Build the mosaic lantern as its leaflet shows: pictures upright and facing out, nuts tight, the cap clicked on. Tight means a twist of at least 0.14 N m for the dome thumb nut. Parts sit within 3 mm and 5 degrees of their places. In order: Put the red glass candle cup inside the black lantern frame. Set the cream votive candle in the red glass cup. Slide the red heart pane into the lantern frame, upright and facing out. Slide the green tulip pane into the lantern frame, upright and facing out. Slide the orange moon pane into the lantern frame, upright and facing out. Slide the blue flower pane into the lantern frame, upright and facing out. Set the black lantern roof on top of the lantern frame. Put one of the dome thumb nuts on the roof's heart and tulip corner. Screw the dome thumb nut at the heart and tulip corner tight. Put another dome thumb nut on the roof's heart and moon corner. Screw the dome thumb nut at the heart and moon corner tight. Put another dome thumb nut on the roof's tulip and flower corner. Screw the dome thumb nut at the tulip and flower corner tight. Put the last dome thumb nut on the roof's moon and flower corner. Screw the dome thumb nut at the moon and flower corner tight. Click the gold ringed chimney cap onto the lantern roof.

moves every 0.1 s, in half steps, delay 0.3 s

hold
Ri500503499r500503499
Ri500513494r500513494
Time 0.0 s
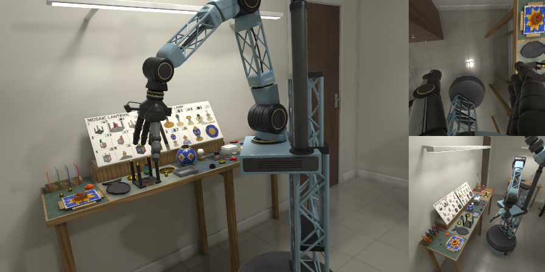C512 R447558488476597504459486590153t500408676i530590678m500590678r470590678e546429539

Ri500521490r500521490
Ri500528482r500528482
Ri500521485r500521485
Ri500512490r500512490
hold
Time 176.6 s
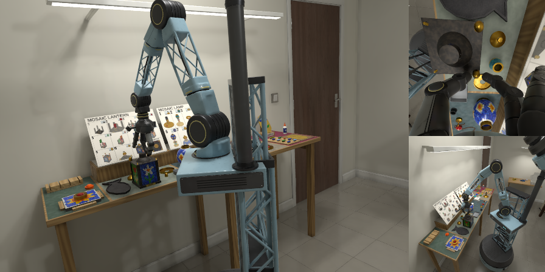C512 R417590606499600501437498578022t500476676i530622659m500522678r470625657e471433550

R502498500501426504500
R500500500500426502500
R500500502500424502500
R500500500498422502500
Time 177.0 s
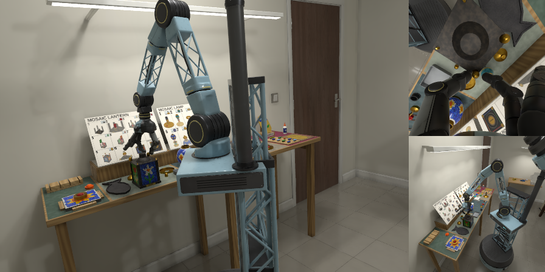C512 R417589606494600502404494529022t500476676i530622659m500522678r470625657e476433551

R500500500498420500500e515506530
R500500500500416500500
R500500502500412500500
R500500500500410500500
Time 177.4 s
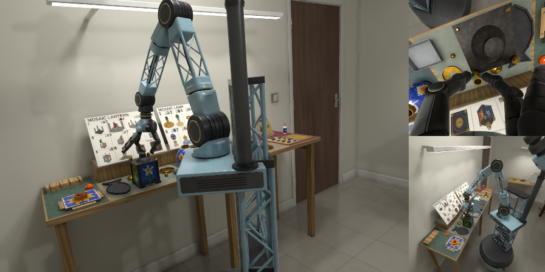C512 R417589606492600497404491472022t500476676i530622659m500522678r470625657e479433555

R498500500500408500500
R500500500500406500500
R500500500500406500500
R500502500500404500500
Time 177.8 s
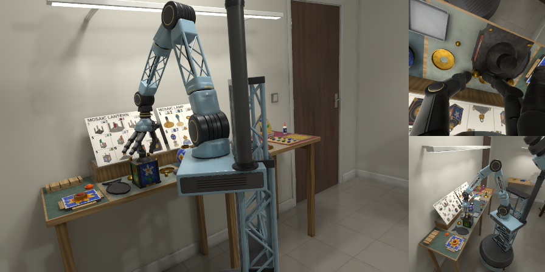C512 R417589606495600492442491419022t500476676i530622659m500522678r470625657e481434561

R500502500500400500500
R500504500500398500500
R500506500500400498500t500503500i500502498m500498500
R498508500500418498500t500506500m500495500e511512531
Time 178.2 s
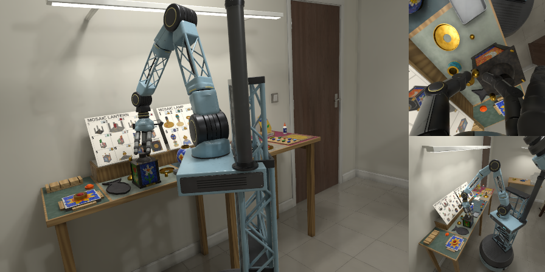C512 R417589606501600491510491401022t500476676i530622659m500522678r470625657e482436566

R498510500500440500500e520514537
R502506500500468500500t500506500i500503497m500495500e516508526
Rt500500499m500499500
R502502498500500500500t500504498i500503498m500496498r500498502
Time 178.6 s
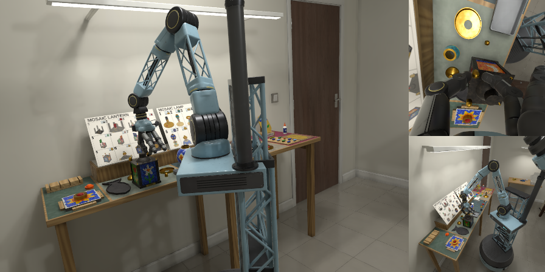C512 R417590606507600493573490432019t500478676i530621660m500520678r470625657e484438572

R502502498t500506497i500499501m500493497r500493506
R502502498500508500500t500506498i500496503m500494498
R500502498500534500500i500493506r500492506
R502502498500566500500i500493505r500492506
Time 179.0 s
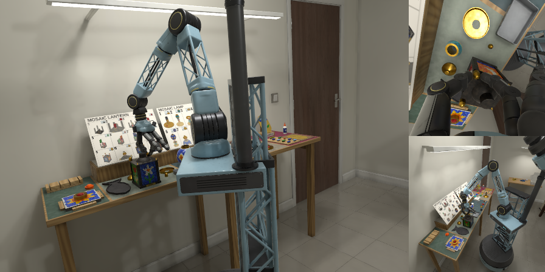C512 R417591606508600494582490444015t500480676i530621660m500517678r470625657e486440575

R502502498500592500500i500493505r500492506
R502502498500604500500i500496503r500492505
R502502498500608500500i500494504r500492505
R502502498500606500500
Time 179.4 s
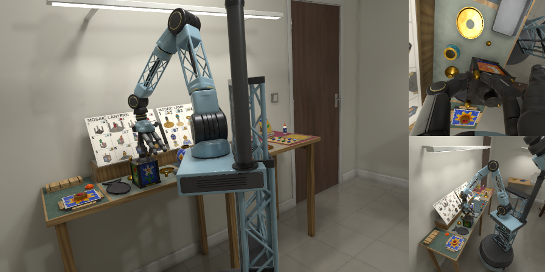C512 R417591606506600493566491425013t500480676i530616664m500517678r470616664e485439574

R500502498498604500500i500497502r500495503
R500500498498602500500i500497502r500496502
R500500498500600500500
R500502498500596500500
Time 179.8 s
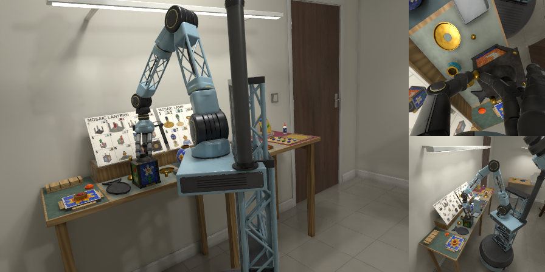C512 R417591606500600491494491401013t500480676i530609669m500517678r470607670e483437568

R500502498500592500500
R500502498500590500500
R500500498500588500500
R498500498500584500500
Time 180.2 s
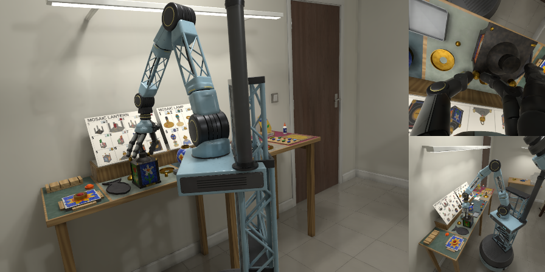C512 R417591606494600493429491431013t500480676i530607671m500516678r470603672e480435562

R498502498500580500500
R498502498500578498500
R498502498499578496500
R498502500499578496500
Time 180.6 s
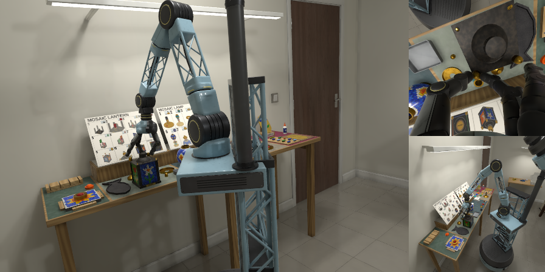C512 R417591606492600498401492488013t500480676i530607671m500517678r470603672e478434556

R498502500497576496500
R496502501497578496500
R498502500495582495500
R498504502495586495500
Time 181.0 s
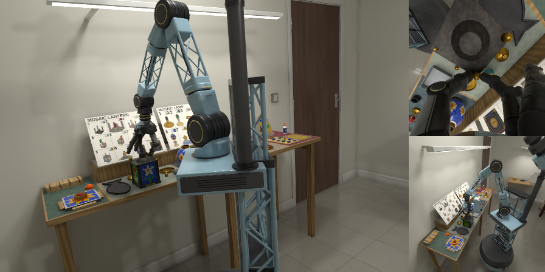C512 R418591606495600502410495544013t500480676i530607671m500517678r470603672e474433552

R498504502495590497500
R498502502496594499500e486504498
R500502502496596499500
R500504502498594500500
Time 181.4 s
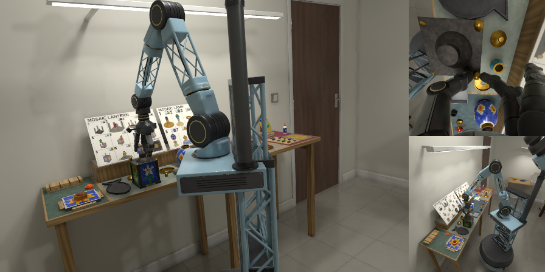C512 R417592606500600500451500587013t500480676i530607671m500517678r470603672e469434550

R500502500500592500500
R500502500502590500500
R500502500504586497500
R500500500506582497500
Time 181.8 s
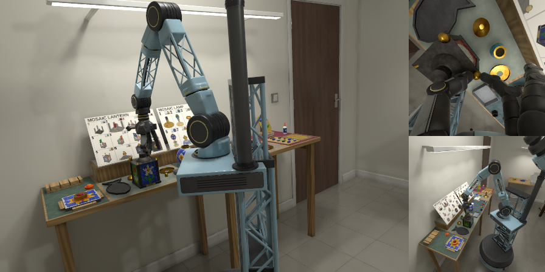C512 R418592606500600498519502598014t500480676i530607671m500516678r470603672e466435549

R500502500505582495500
R500500500503582493500
R498500500503582493500
R500500500501586494500
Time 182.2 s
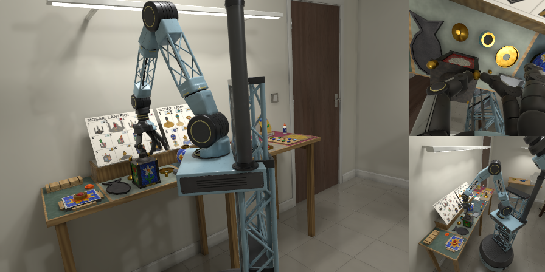C512 R418591606501600500574499567014t500480676i530607671m500517678r470603672e463435545

R500500500501588494500
R500500502501594494500
R500500500499600496500e472510492
R500500500498598498500
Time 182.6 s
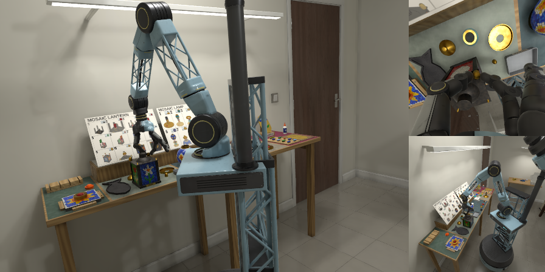C512 R418591606506600500599494510014t500480676i530607671m500517678r470603672e457436541

R502500502500588500500
R502500500500560500500
R500500500500514500500
R502498500500464500500t500503499m500497499
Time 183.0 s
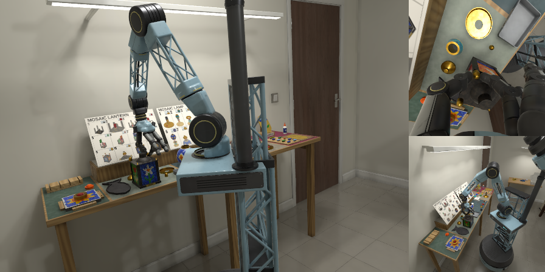C512 R417591606507600494581491442014t500480676i530607671m500517678r470603672e450438539

R502494500500420500500t500501500m500499500
R502492500500400500500t500499500m500501500
R500492498500398502500
R500492498501402504500t500499500m500502500
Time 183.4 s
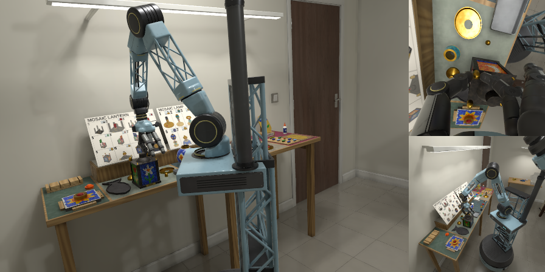C512 R417591606506600494572491431013t500480676i530607671m500516678r470603672e450439538

R502496500501410506500t500498500m500502500
R502500502499418506500t500497500i500504497m500504500r500505497
R500502502499420506500i500511492r500513492
R500500502497420507500i500513491r500515491
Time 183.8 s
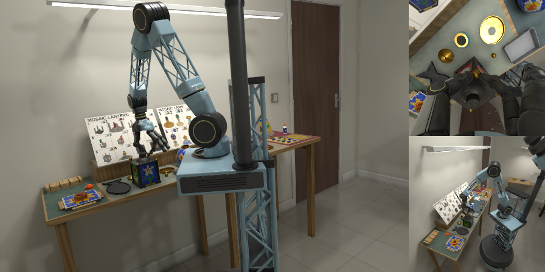C512 R418590606507600499600493498015t500479676i530607671m500517678r470603672e456436540

R500500500497422505500i500513490r500513491
R500500500497422505500i500509493r500510492
R500500500496418503500r500506495
R500500500496416503500i500503497r500509492
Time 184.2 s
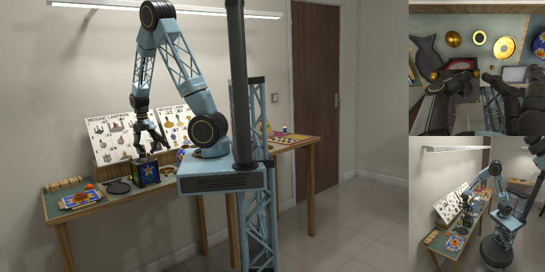C512 R418590606502600501582498556021t500476676i530615665m500521678r470613666e462435543

R498500500498414500500r500505496e518500521
R500500500500410500500i500501499r500504496
R500500500502410500500r500501499
R500500500502410502500
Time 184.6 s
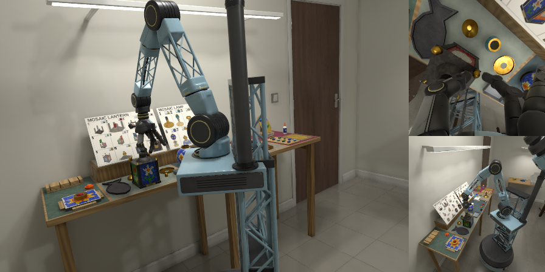C512 R418590606500600499535501594022t500476676i530624658m500521678r470621660e465434546

R500498498504410501500
R500498500505414503500
R500498498505418505500
R500500500505420505500
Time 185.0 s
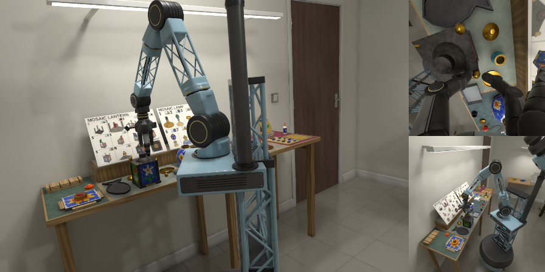C512 R417590606500600500468501595022t500476676i530625657m500521678r470625657e469434549

R502498500503424506500
R502498500503426506500
R502500500503424504500
R500500500500424502500
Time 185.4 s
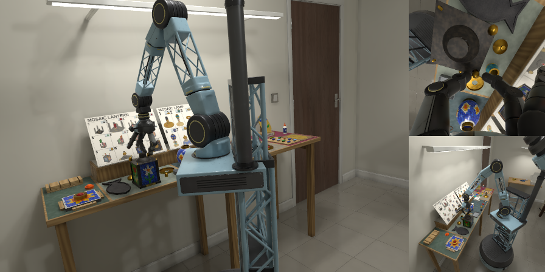C512 R417590606496600502418496557022t500476676i530625657m500521678r470624657e473433550

R500500500498426502500
R500500500498422502500
R500500500500418500500
R500500500500416500500
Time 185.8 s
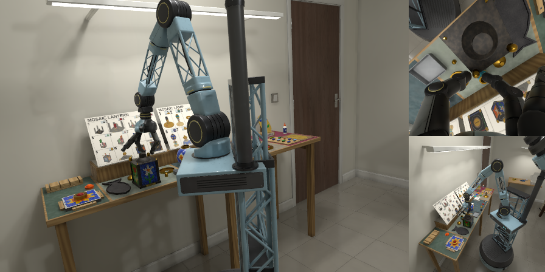C512 R417589606492600500400492503022t500476676i530625657m500521678r470624657e477433553

R500500500500414500500e513506530
R500500502500410500500
R500500502500408500500
R498500498500406500500
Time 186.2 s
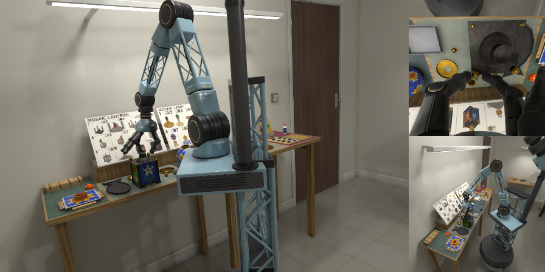C512 R417589606493600495417491445022t500476676i530625657m500521678r470624657e479434557

R500500500500404500500
R500500500500402500500
R500502500500402500500
R500506500500400498500
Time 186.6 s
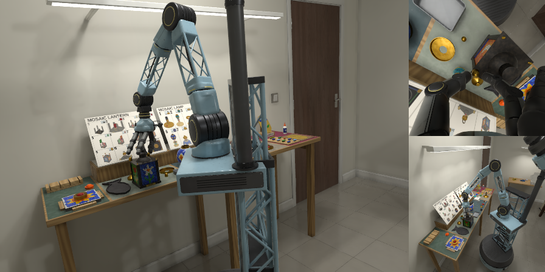C512 R417589606498600491472491405022t500476676i530625657m500521678r470624657e481435563

R498508500500402500500t500503499m500498500
R498508500500418500500t500506499m500495500
R502508498500442500500t500506500e512510522
R500504498500470500500t500505500m500495500e511508517
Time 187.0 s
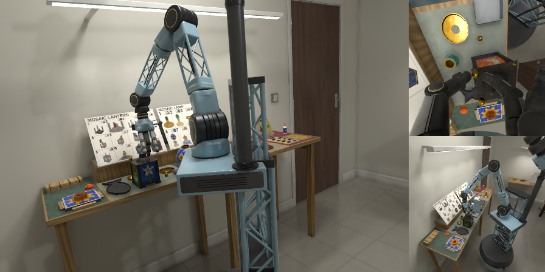C512 R417590606504600491545490411022t500476676i530625657m500521678r470624657e482437569

R502502500t500499500m500495500
Rt500502499i500499501m500496499r500499501
Rt500505498i500494505m500493497r500495504
R500502500500508500500i500493506m500495497r500493506
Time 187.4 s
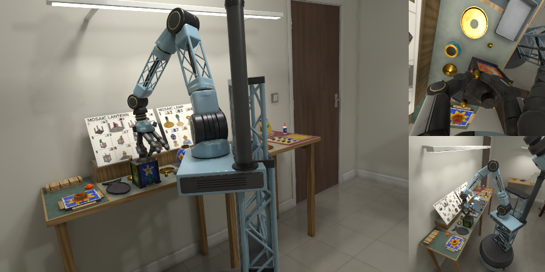C512 R417591606507600494580491440015t500480676i530625657m500518678r470624657e484439573

R500502500500538500500t500507498i500493506m500494498r500493506
R500500500500568500500t500506498i500492506m500494498r500492506
R502500500500588500500i500492506r500492506
R502500500500600500500i500493505
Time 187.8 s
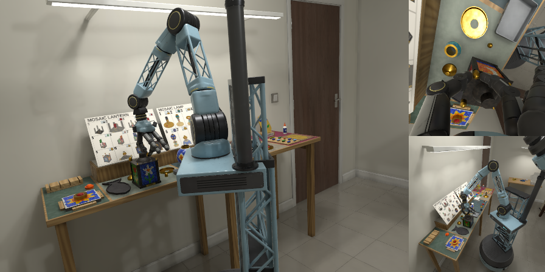C512 R417591606507600494579491439014t500479676i530621661m500516678r470621661e484439573

R502500498500604500500i500493504r500494504
R502502498500604500500
R502500500500600500500i500496503r500496502
R502500498500596500500i500495503r500497502
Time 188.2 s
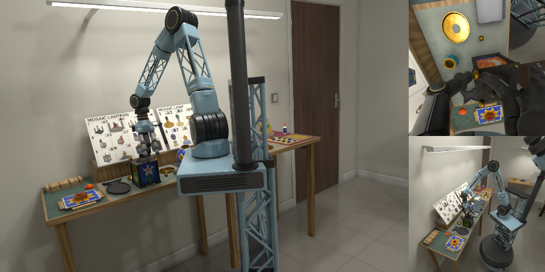C512 R417591606502600491529491405013t500480676i530612667m500516678r470612667e482438569

R500500498498594500500r500496502
R500500498498594500500i500499501r500496502
R500500498500592500500i500499500r500497501
R500500498500586500500
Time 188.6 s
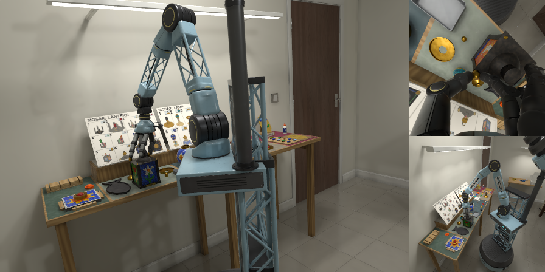C512 R417591606496600492455491411013t500480676i530607671m500516678r470607670e480436563

R500500498500582500500i500500499r500499500
R500500498500580500500i500499500
R498500498500578498500
R498500498500576498500
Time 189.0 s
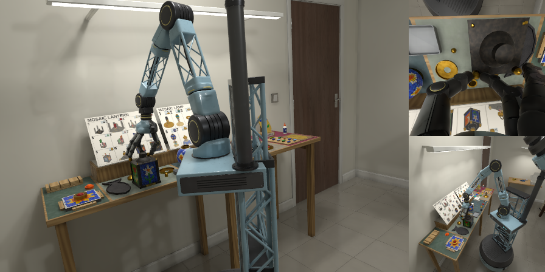C512 R417591606492600496409491460013t500480676i530603672m500516678r470603672e478434558

R498502498499576496500
R498502500499576496500
R498502500497576494500
R498502500497578494500
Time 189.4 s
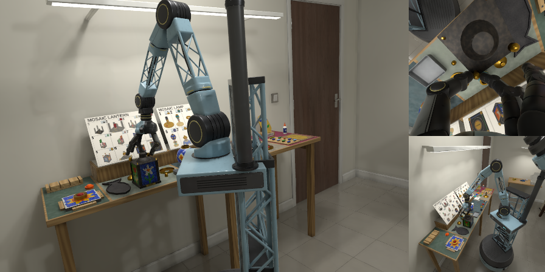C512 R417591606493600500402493518013t500480676i530603672m500516678r470602672e475433553

R498502500495582495500
R498502500495586497500
R498504502495588497500
R500502502496590499500
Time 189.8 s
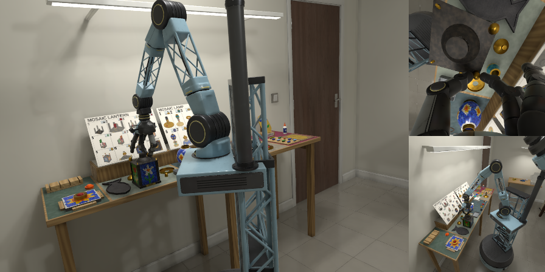C512 R417592606498600502428497570013t500480676i530602672m500516678r470602672e471434550

R500502500496592499500
R500502500498592500500
R500502500500588500500e491500493
R500502500502586500500
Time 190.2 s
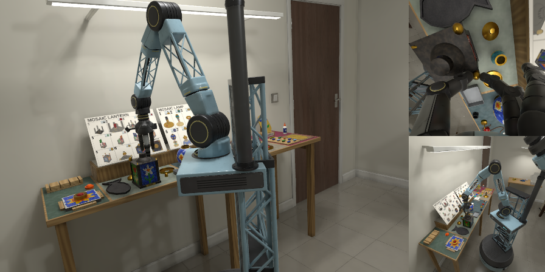C512 R417592606500600499486501599013t500480676i530602672m500516678r470602672e466435549

R500502500502582498500
R500502498503580495500
R500502498503580495500
R500500500503580495500
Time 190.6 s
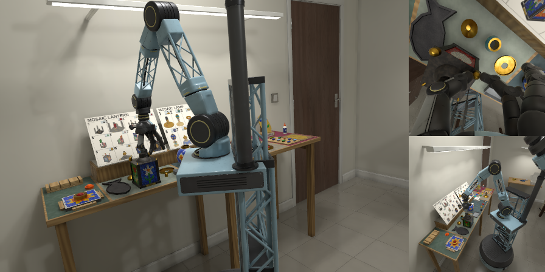C512 R418592606500600499551501586013t500480676i530602672m500516678r470602672e464435546

R500500500503582493500
R498500500503584491500
R498500500501588492500
R500500500499592494500
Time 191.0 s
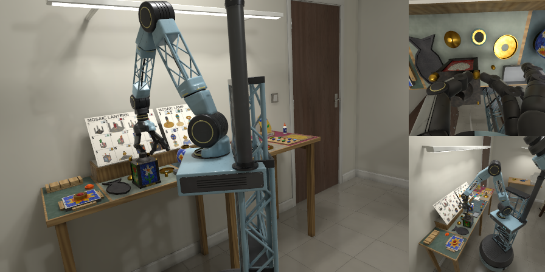C512 R418591606503600500591497541013t500480676i530602672m500516678r470602672e459435542

R500500500500598498500
R500500500500598498500
R500500500500590498500
R500500500500568500500
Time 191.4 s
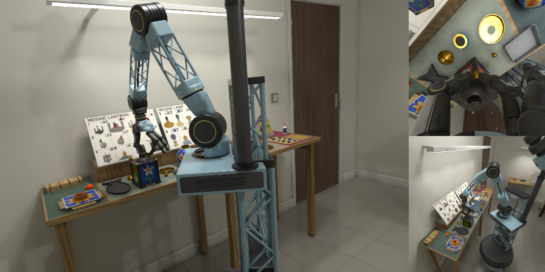C512 R418591606508600497597492476013t500480676i530602672m500516678r470602672e452438539

R502500500500522500500e502500502
R502500500500474500500t500503499m500496498
R500496500500430500500t500501500m500499500
R500492498500402500500t500499500m500501500
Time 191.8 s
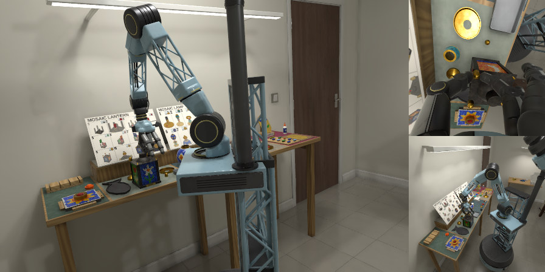C512 R417591606506600493562491422013t500480676i530602672m500516678r470602672e446440536

R502490500500394502500
R502492500501398504500t500499500m500502500
R502496500501406506500t500498500
R500500500499414506500t500497500i500501499m500504500r500501499
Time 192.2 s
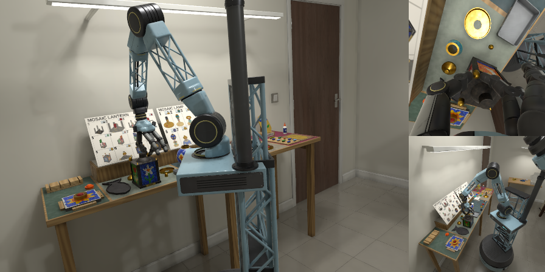C512 R417590606508600496589491455014t500480676i530602672m500517678r470602672e450438538

R500500500499418506500i500512493r500511493
R500500502497420507500i500514491m500503500r500513492
R502500502497422507500i500514491r500513492
R500502500497420505500i500512491r500513491
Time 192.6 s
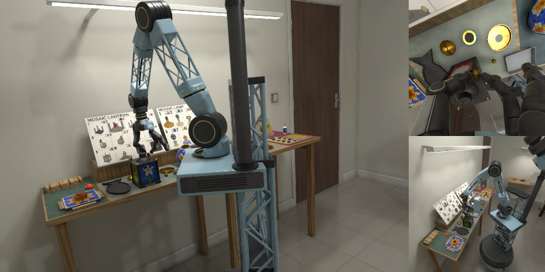C512 R418590606505600500597495525017t500478676i530602672m500519678r470602672e458436540

R500500500496418503500r500510493
R500500500496416503500i500507495r500507494
R500500502498414500500
R498500500500410500500
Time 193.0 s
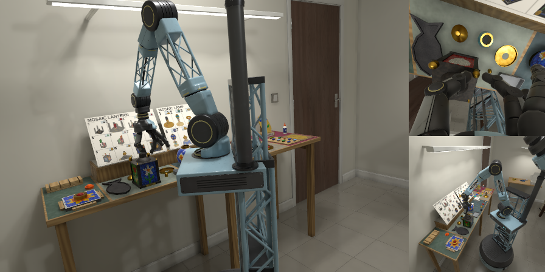C512 R418590606501600500565500576022t500476676i530618662m500521678r470617663e463434544

R498500498502410500500r500505496
R500498500504410501500r500505496
R500498500504410501500
R500498498505412503500e526496510
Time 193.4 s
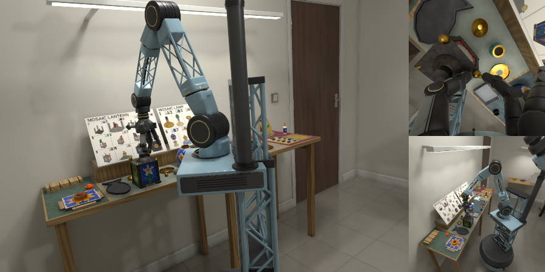C512 R417590606501600498505502600022t500476676i530625657m500521678r470620661e466434547

R500500498505416503500
R502498500505418505500
R500498498503422506500
R502500500503424506500
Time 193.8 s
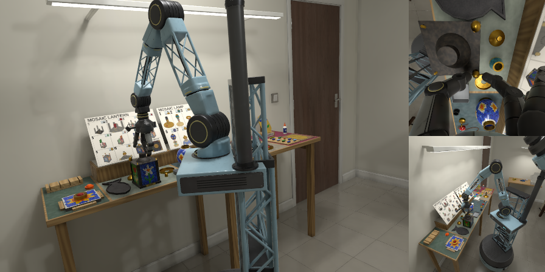C512 R417590606499600501441499581022t500476676i530625657m500521678r470624657e470433549

R502500502501426504500
R502500500500426502500
R500500500500424502500
R500500500500422502500
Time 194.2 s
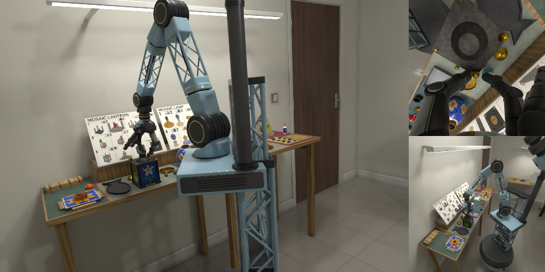C512 R417590606494600502406494533022t500476676i530625657m500521678r470625657e475433550

R500500500498418502500
R500500500498416500500
R500500502500414500500
R500500500500414500500
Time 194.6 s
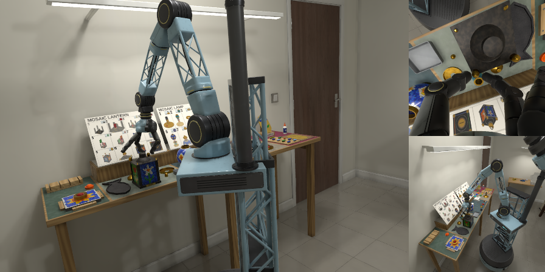C512 R417589606492600498403492476022t500476676i530625657m500521678r470625657e477433554

R500500500500412500500e509506529
R500500500500408500500
R500500502500404500500
R500500500500402500500
